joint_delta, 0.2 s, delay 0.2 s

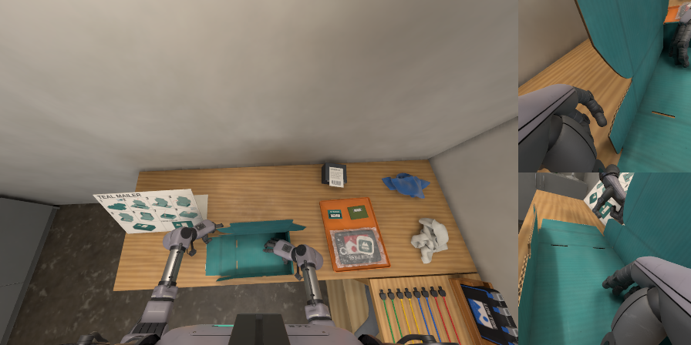R joints -27 -6 88 46 -62 -77, 142 -80 818, -23 24 -94, 55 83 8, 96, tips 15 -16 121, 26 105 125, 5 106 125, -16 106 122, -40 102 103. L joints -20 13 89 56 -59 -53, 239 224 844, -25 -25 -94, -76 65 3, 30, tips 16 -15 112, 24 -78 112, 5 -44 74, -11 -40 66, -27 -38 59. Torso joints 706. Base. Head 0 69. Camera 216 0 1793, 36 0 -93, 0 -100 0

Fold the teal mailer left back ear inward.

R514507465511505489495t490509501i501501500m500500500r502475503l500500500 L513494452529524449499t500499497i500501498m500500499r500500499l500501500 T499 B500500500 E500500
